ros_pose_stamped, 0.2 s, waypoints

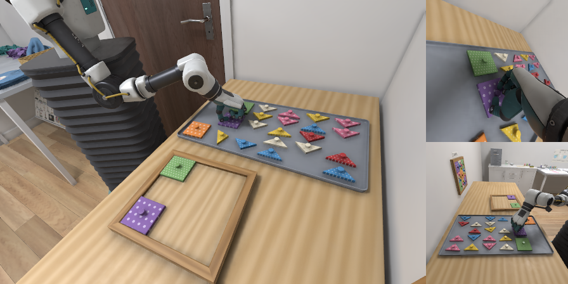R 545 -242 9, -1 0 -100, 97 23 -1, 10, tips 17 29 106, 18 65 107, 6 43 74, -10 40 66, -21 39 59. Base. Camera 527 -853 440, -8 76 -65, 99 1 -11
pose: {position: {x: 0.5447, y: -0.2425, z: 0.0095}, orientation: {x: -0.621, y: -0.784, z: 0.003, w: 0.001}}
gripper: {position: 0.0101}
thumb: {thumb_x: 0.0171, thumb_y: 0.0288, thumb_z: 0.1063}
index: {index_x: 0.0179, index_y: 0.0649, index_z: 0.1071}
middle: {middle_x: 0.0060, middle_y: 0.0431, middle_z: 0.0736}
ring: {ring_x: -0.0099, ring_y: 0.0399, ring_z: 0.0658}
little: {little_x: -0.0211, little_y: 0.0393, little_z: 0.0594}
base: {forward: 0.0000, left: 0.0000, turn_left: 0.000}

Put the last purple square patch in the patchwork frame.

pose: {position: {x: 0.5452, y: -0.2425, z: 0.0100}, orientation: {x: -0.621, y: -0.784, z: 0.003, w: 0.001}}
gripper: {position: 0.0037}
thumb: {thumb_x: 0.0171, thumb_y: 0.0314, thumb_z: 0.1064}
index: {index_x: 0.0179, index_y: 0.0581, index_z: 0.1076}
middle: {middle_x: 0.0060, middle_y: 0.0432, middle_z: 0.0738}
ring: {ring_x: -0.0100, ring_y: 0.0398, ring_z: 0.0658}
little: {little_x: -0.0216, little_y: 0.0388, little_z: 0.0584}
